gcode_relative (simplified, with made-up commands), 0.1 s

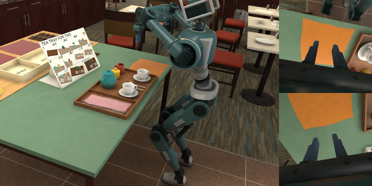R 465 -129 187, 0 0 -100, 3 100 0, 34. L 256 -132 185, -1 -1 -100, 3 100 -1, 34. Base. Camera -184 1645 810, 28 -82 -49, -93 -36 8

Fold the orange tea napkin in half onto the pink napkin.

T1 G91 G1 X-0.3 Y0.5 Z-9.0
T2 G91 G1 X0.2 Y0.7 Z-9.0
